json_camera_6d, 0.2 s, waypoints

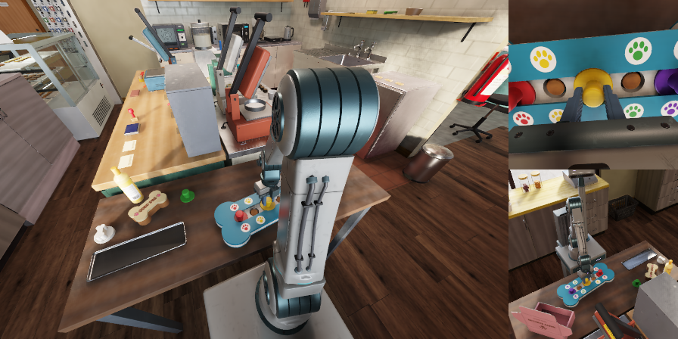R 57 129 706, 0 72 69, 87 -34 35, 29. Base. Camera 638, 0 -72 -69
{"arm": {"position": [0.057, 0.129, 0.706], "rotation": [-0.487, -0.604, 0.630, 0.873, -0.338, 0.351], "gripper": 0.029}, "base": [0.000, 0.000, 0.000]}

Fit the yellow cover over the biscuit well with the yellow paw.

{"arm": {"position": [0.049, 0.134, 0.704], "rotation": [-0.488, -0.605, 0.629, 0.873, -0.339, 0.351], "gripper": 0.000}, "base": [0.000, 0.000, 0.000]}
